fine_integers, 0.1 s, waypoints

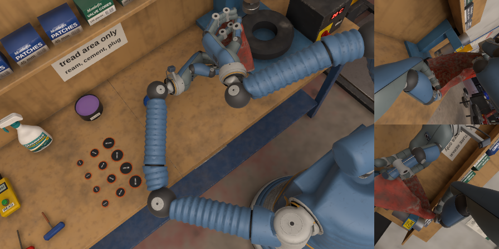R 663 0 1288, 41 -91 7, 91 41 -4, 0, tips 20 66 197, 37 77 199, 7 81 199, -22 81 194. L 629 48 1096, -64 -76 -13, -76 59 25, 2, tips 27 -60 198, 37 -85 200, 7 -90 200, -22 -90 194. Camera 55 566 2170, 40 -19 -90, -60 -80 -9
66295,-3,128788,8333,13411,-9421,0,2004,6572,19706,3693,7706,19871,683,8082,19862,-2213,8090,19396,62941,4824,109570,9254,-14559,4581,180,2685,-6017,19779,3671,-8528,19966,744,-9045,19953,-2199,-8963,19398

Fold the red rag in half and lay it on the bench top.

66330,-7,128783,8400,13440,-9336,0,2913,8921,18894,3634,6556,19397,781,7511,19664,-2214,8085,19398,62959,4891,109560,9295,-14558,4591,0,2623,-6552,19808,3670,-8090,20010,744,-8390,19956,-2200,-8181,19402
